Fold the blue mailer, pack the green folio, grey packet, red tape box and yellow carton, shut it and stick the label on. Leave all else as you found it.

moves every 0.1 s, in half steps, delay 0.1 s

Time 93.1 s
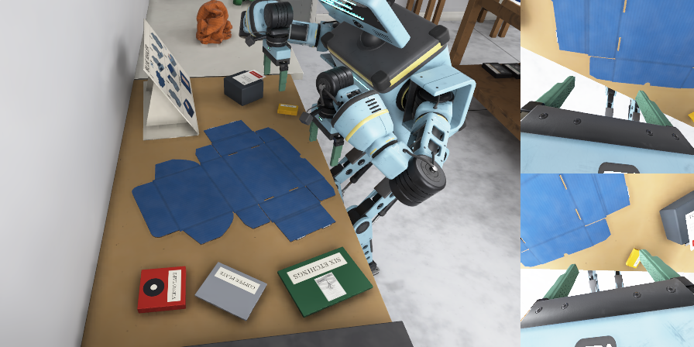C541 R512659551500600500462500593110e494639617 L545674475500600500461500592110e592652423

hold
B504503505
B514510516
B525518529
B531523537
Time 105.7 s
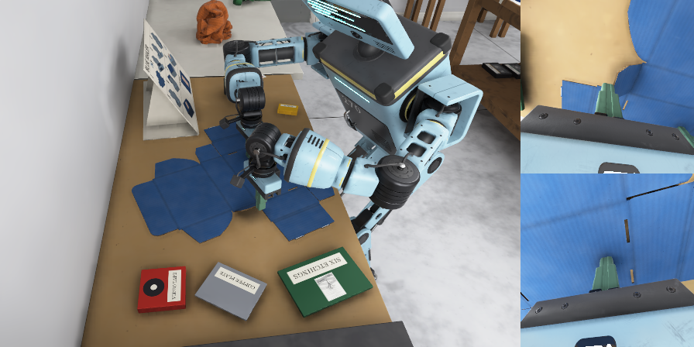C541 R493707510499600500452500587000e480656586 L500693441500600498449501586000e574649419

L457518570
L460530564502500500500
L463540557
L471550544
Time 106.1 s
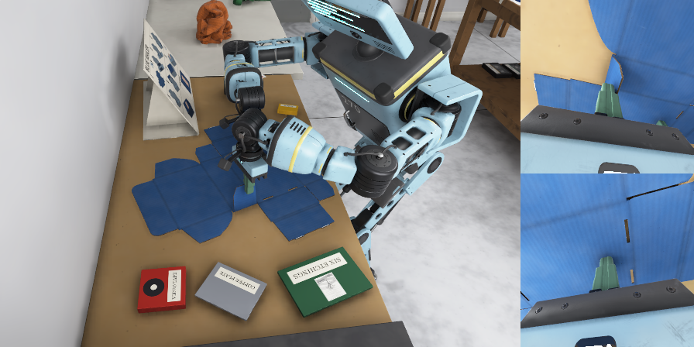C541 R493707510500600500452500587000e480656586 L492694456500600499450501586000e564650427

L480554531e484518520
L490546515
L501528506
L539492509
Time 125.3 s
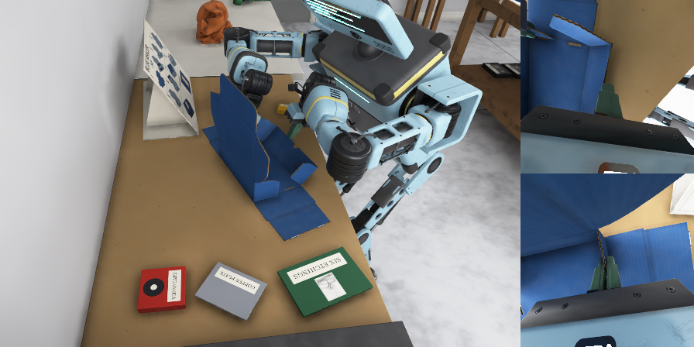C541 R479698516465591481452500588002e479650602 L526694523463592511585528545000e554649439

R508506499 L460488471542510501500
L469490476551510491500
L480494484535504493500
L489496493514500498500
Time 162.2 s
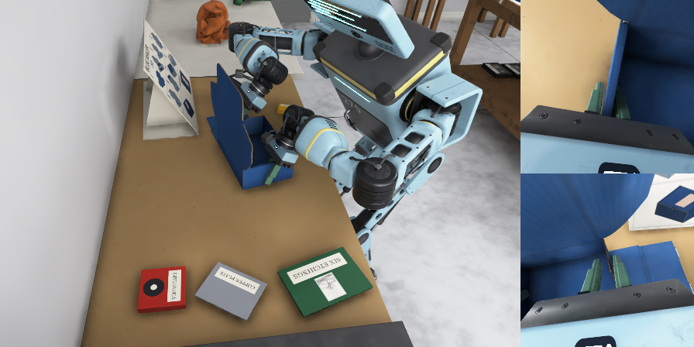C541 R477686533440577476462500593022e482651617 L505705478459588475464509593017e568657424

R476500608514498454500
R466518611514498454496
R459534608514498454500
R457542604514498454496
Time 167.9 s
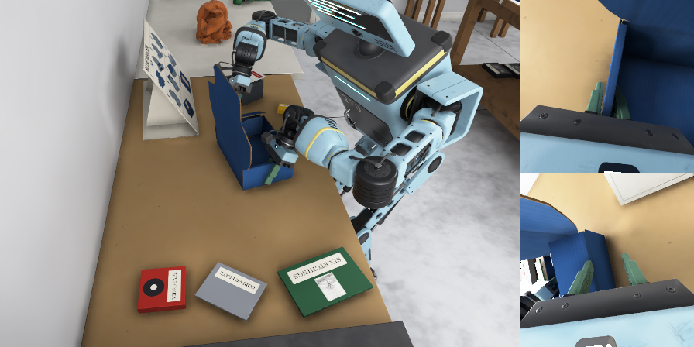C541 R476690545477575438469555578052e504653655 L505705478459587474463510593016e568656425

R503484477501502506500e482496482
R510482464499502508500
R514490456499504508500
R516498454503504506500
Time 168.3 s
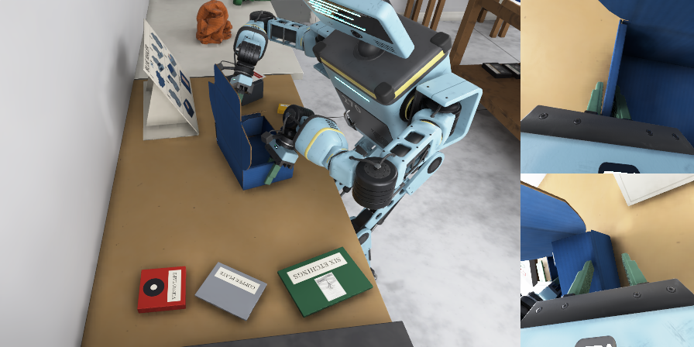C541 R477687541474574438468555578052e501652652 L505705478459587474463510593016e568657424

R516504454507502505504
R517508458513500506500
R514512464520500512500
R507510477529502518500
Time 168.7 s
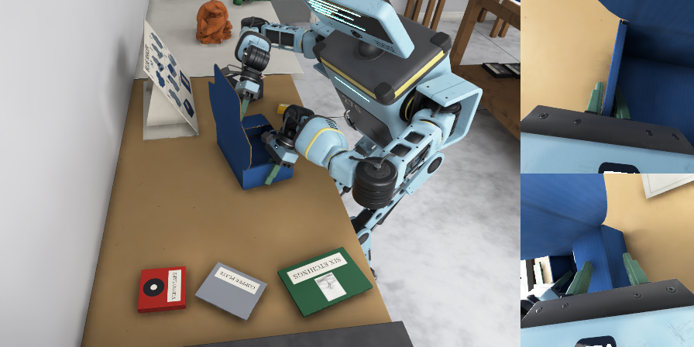C541 R481687532469575442467549581056e492655640 L505704478459587474463510593016e568657424

R503510490535504524495e461486416
R499514496531504520500
R498518498524502515489
R496526501522500511500
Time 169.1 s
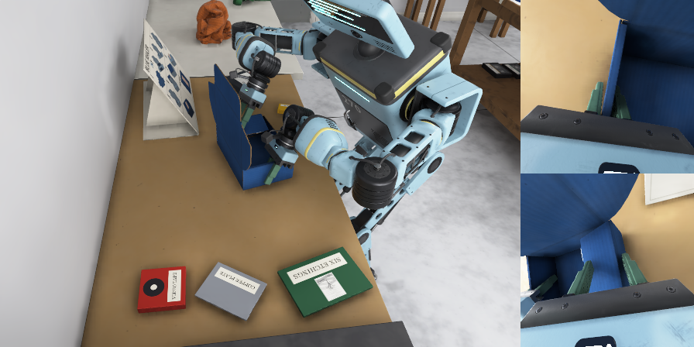C541 R482689529457581460464525590051e485653624 L505704478459587474463510592016e568657424

R496536502521498507481
R493542511527498505500
R494548513528498500490
R490550515528500498500
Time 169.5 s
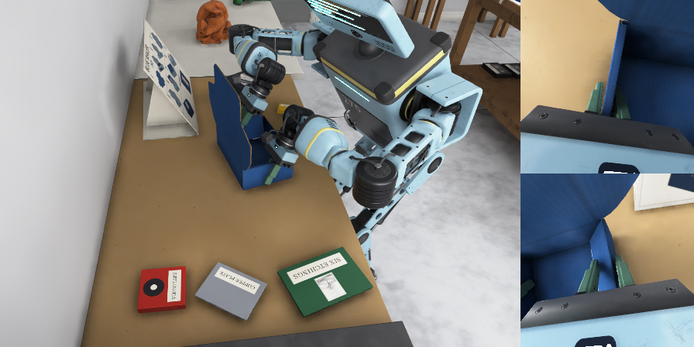C541 R481694531450583475463505593028e482653617 L505704478458587474463510593016e568657424

R488548518526500499475
R490534515518500498500
hold
hold
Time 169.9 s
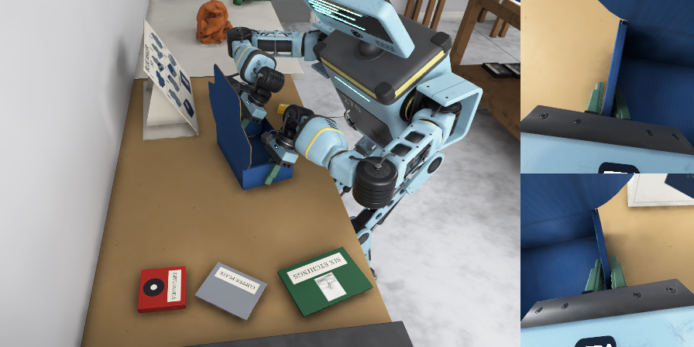C541 R480699534449585487462492592012e481654613 L505704478459587474463510592016e568657424

hold
hold
hold
R497522504512502500514
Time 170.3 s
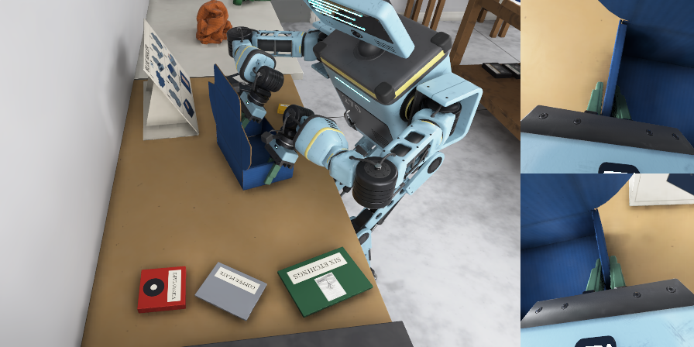C541 R480699533450585485462494592011e482655614 L505704478459587474463510592016e568657424

R497526504
R497534504
R494524503506502501486
R496530502e499506494
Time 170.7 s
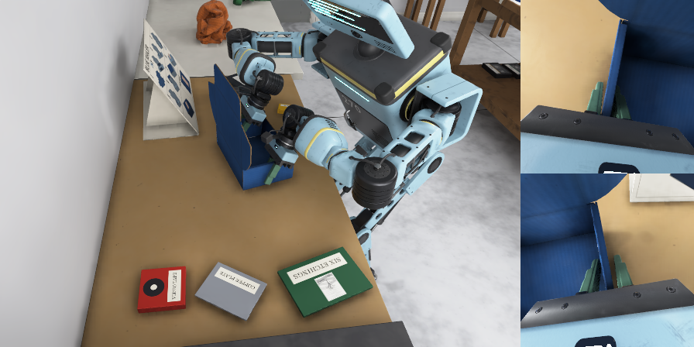C541 R480702534450586488462491592025e481656613 L505705478459587474463510592016e568657424

R496536501502502500484
R494536503
R492536501
R492534501
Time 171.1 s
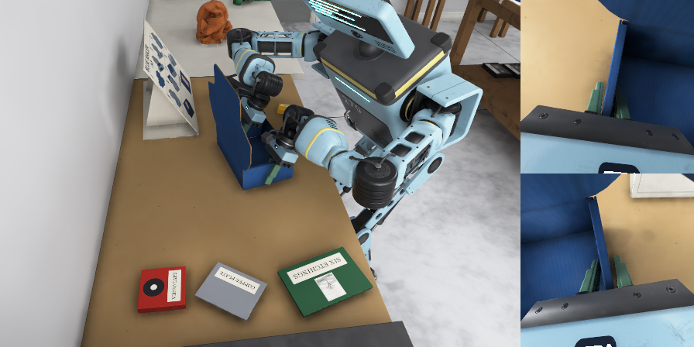C541 R481704534453587489462490592025e481656612 L505704478459587474463510592016e568657424

R490534503501502508485
hold
R492536501505502509509
hold
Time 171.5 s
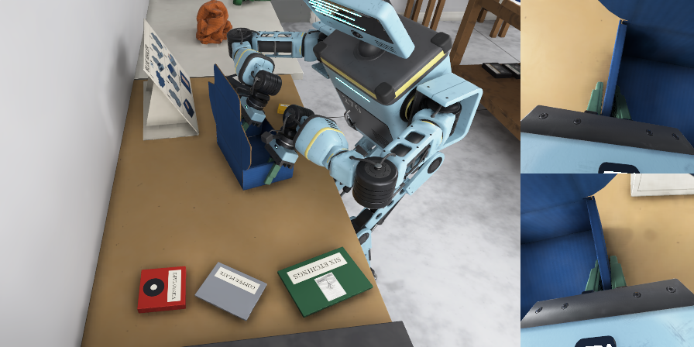C541 R481704534454588487462493592013e482656614 L505704478459587474463510592016e568657424

hold
R492532499
R492532499
hold
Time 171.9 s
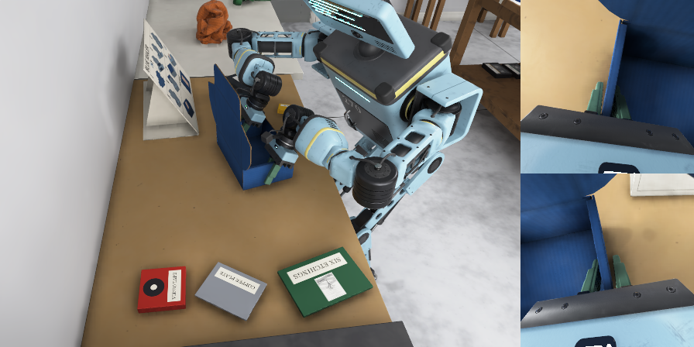C541 R481704534454588489462491592022e481656613 L505704478459587474463510592016e568657424

hold
hold
hold
hold
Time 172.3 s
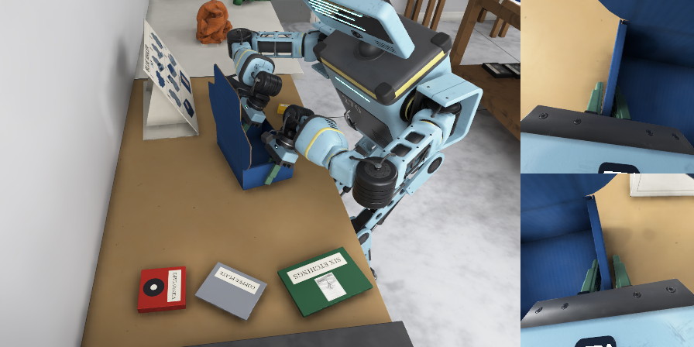C541 R481704534453588489462491592022e481656613 L505704478459587474463510592016e568657424

R492520499501502508505 L496514499497498504508
R493508495 L497508494
R502506469 L506506471
R514508440499502508497 L517508441
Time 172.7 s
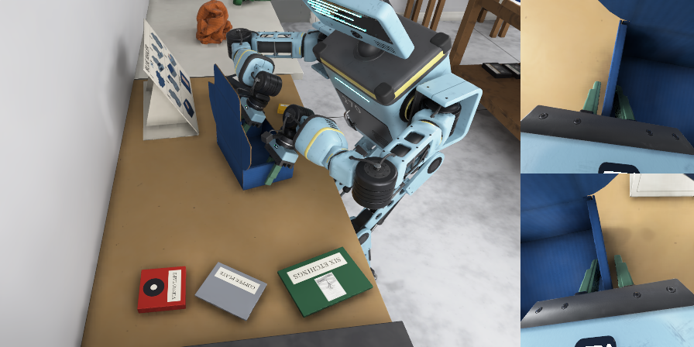C541 R481704534453588490462490592027e481656612 L505704478459587474463510592024e568657424

R523510425e493506412 L525510424e561496454
R527510424e497504412 L527510424
R525510426e501506415 L525510426498500502500
R525510428e507510414 L525510426
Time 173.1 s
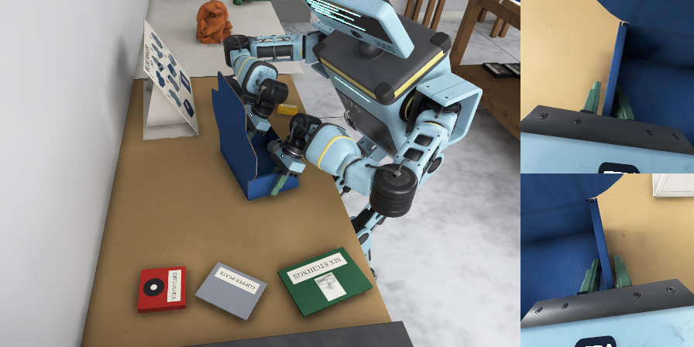C541 R485703521451587490462489592024e480656596 L510704464458587473462511592024e578655416

R525510426e510510418 L527510426
R525510424e514508420 L527510424
R525510424e518506421 L527510424
R523508430498500502540e519506431 L523508428500500502540
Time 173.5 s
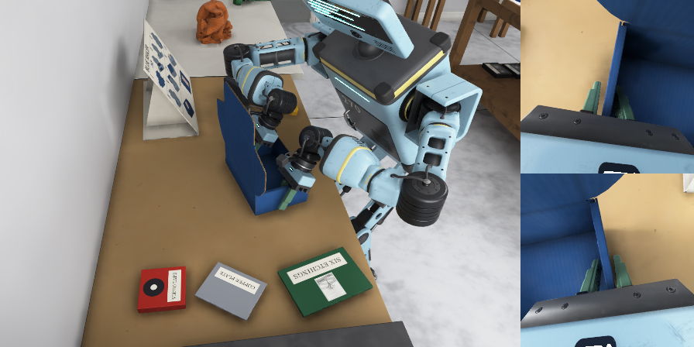C541 R490703506451587490462489592024e481657579 L515704450458587473462511592024e592654408

R514496456e512494456 L514494454
R504478481e504470481 L506476481
R498448498e498434496 L500446498
R500426502500502500500e498414500 L502426502
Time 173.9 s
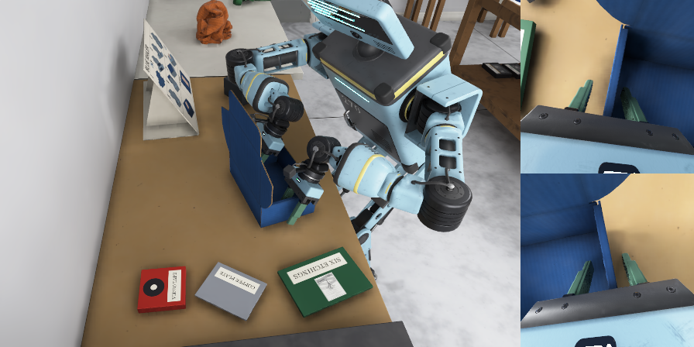C541 R493702496451586490462489592059e484655569 L518702440458587473462511592058e602652405

R511430509501502490500e497434510 L514428502507500493500
R520440516501500478500e496462519 L524440501514500486500
R521450525503500473500e494460531 L532448498518498482500
R520452532503502473500e494458535 L538452495520498479500
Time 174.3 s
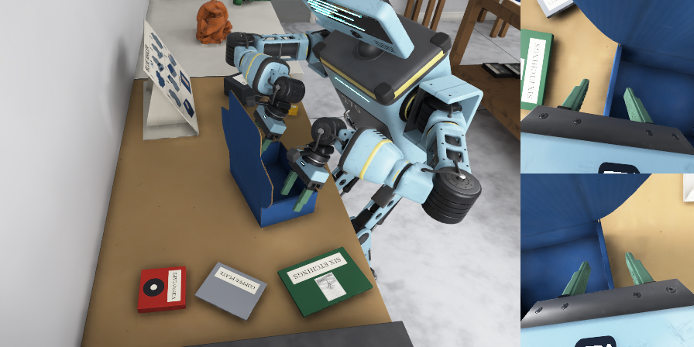C541 R496687498457590490462492592064e483641571 L521687440462590477463508592064e603645405

R519452536501502474500e493472539 L541452491520498479500
R517458536501502474500e491488537 L539458487518498482500
R509476523502502484500 L523476493511498489500
R503492508501500494500 L508492497503500496500
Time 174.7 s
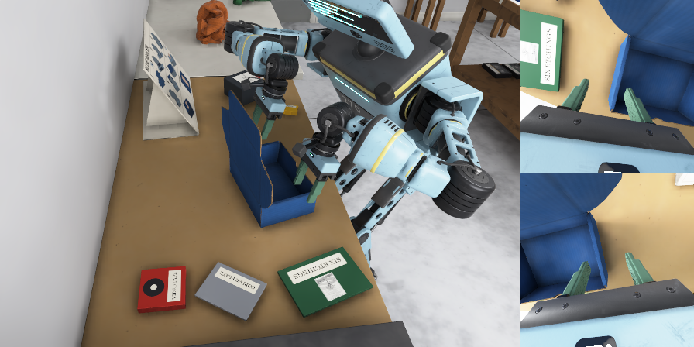C541 R500677505475596491462499593064e482635579 L529677438476596489462501592064e608641404

R500500500 L500502498
hold
hold
hold
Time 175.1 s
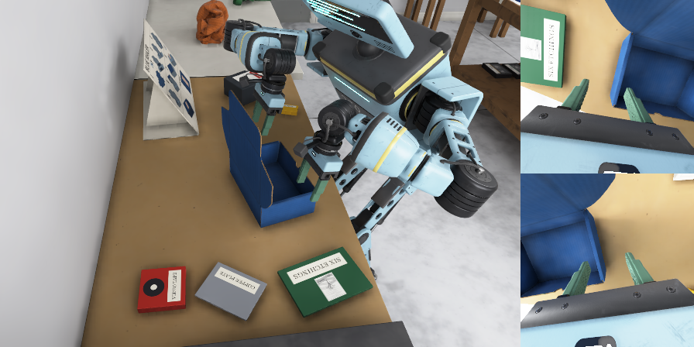C541 R500676506478597491462500592064e482635580 L530676438478597491462500592064e608640404

R502500500
L502500502
R502500500
L500500500
hold
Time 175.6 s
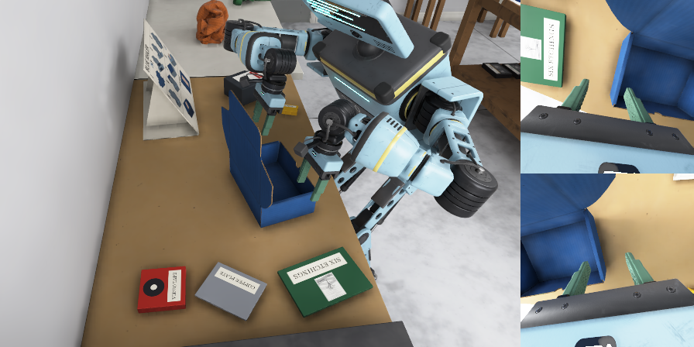C541 R501675506478597491462500593064e482635580 L530676438478597491462500592064e608640404

hold
B499498498
B497492494
B494484488
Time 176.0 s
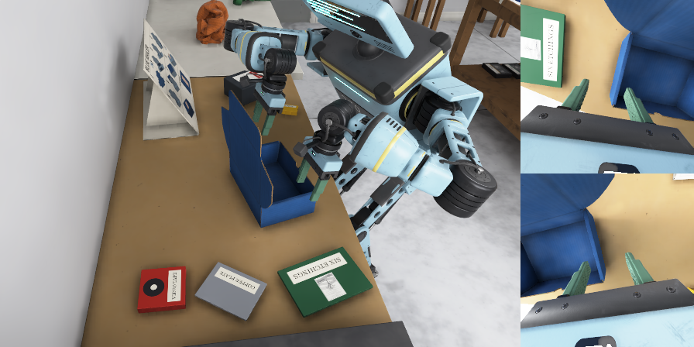C541 R500676507477597492462499593064e482635581 L530676438478597491462500593064e608640404

B491476482
B489471478
B489470476
B489471477
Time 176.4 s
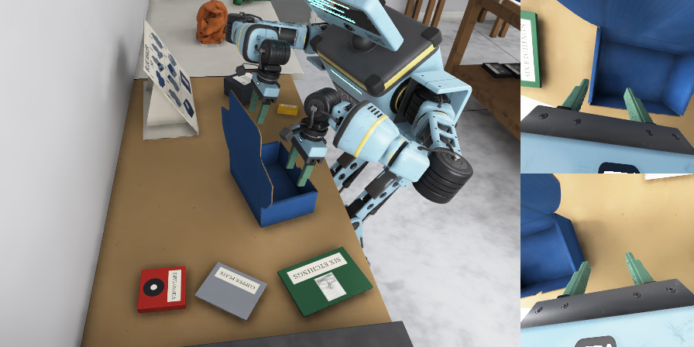C541 R497676524477597493468499595064e482635596 L522676454478597492467500594064e599640414

B490475481
B493482486
B496490492
hold
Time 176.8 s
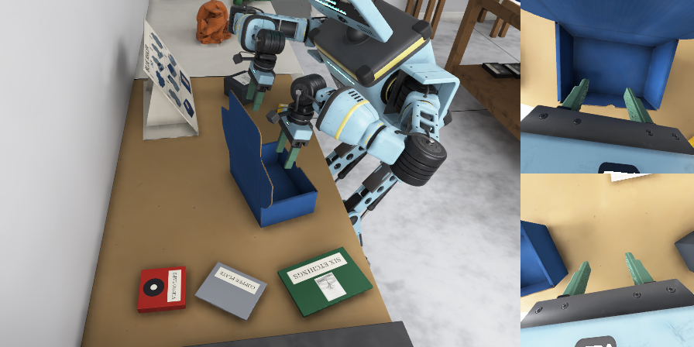C541 R494675541477597493473500596064e484635615 L516676470477597493472501596064e590640426

hold
hold
hold
hold
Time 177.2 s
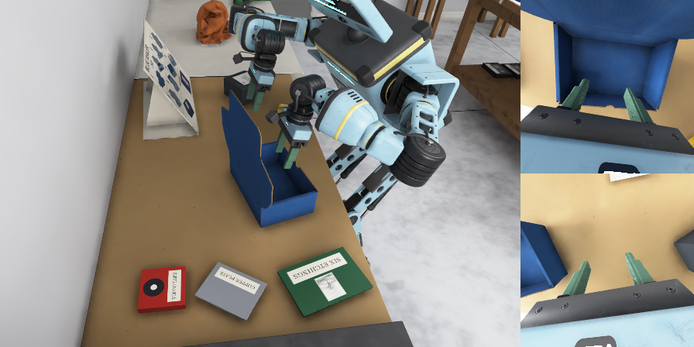C541 R494676541477597494473499596064e484635616 L516676469477597493472500596064e589640427

hold
hold
R491500495483494490500 L528504464510478517500
R483498492463490479500 L557506428522456533500
R483496490454488474500 L573506412527446539500
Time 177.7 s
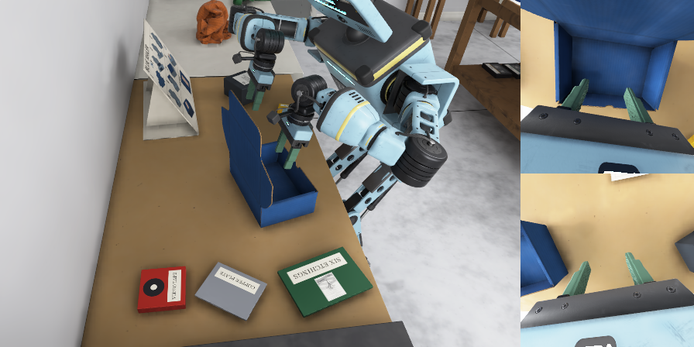C541 R493676540479597489471505596064e483636619 L517677467473596494467496594064e594641426

R482494488454488474500 L572506414527446539500
R481496490456486473500 L568506415527448539500
R481494492458488475500 L569506410527448539500
R487496496474494485500 L571508410527448539500e661498562
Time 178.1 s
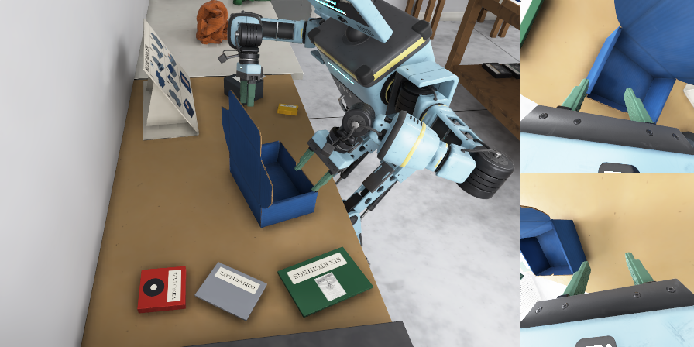C541 R489674538500590456467541585064e483648635 L532678448448585498439464571064e634646425

L571510410525446539500e640498573
R500500498 L569518408527446541500e619500577
R500500498500500500500 L567530411527448539500e596502574
Re500494502 L567538411525448539500e577508569
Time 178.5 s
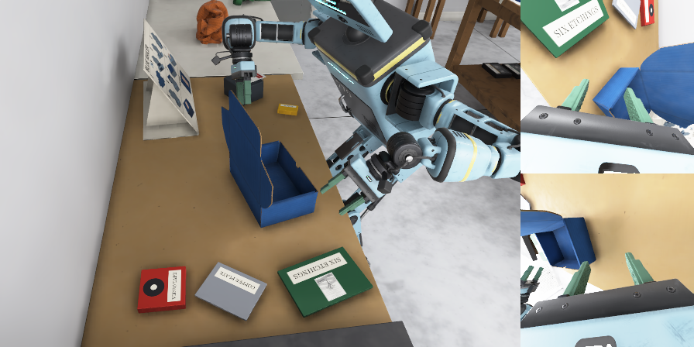C541 R488674538507584446468553579064e484653640 L547681429428568489433434534064e665646440

L567542413525446539500e558518559
L569544412527446541500e545536553
L564542419525450537500e536556546
L540526449515468524500e520542528
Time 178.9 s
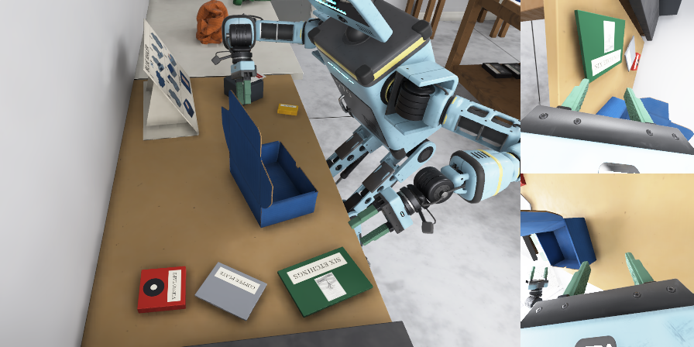C541 R487674538507584446468553578064e484652640 L561690409419550470449414494064e678650453

L514510482e504522512
hold
hold
L479522491
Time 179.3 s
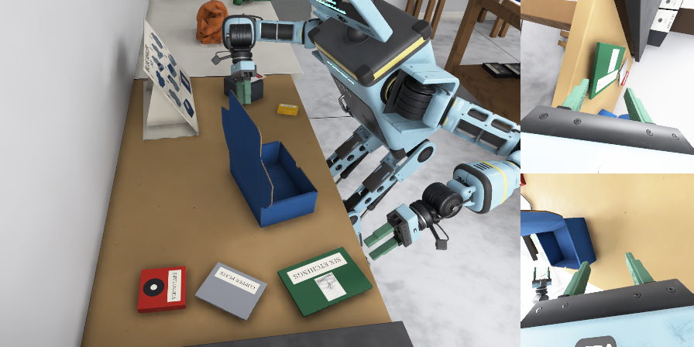C541 R487674538507584446468553578064e484652640 L566693403418543462461410482064e681656457

L458538483
L455534480
R500500500 L463520483
L466512484502498500500
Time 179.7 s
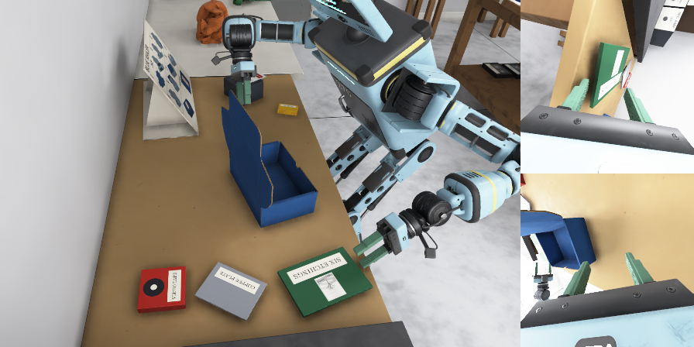C541 R487674538507584446468553579064e484652640 L560699400418544462460410482064e675661451

L466512484502498500460
L474508485500500500460
L482504488498500500460
L496482499498500502460
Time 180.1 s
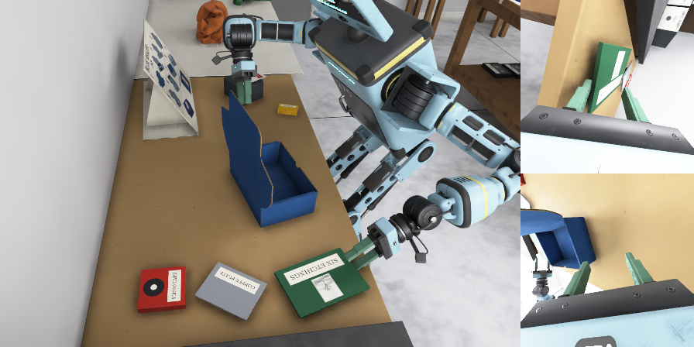C541 R488674538507584446468553579064e485652640 L554700397419545462459411481048e670662446

L504472503500500502466
L504466501
L500464500
L500466500e502498502
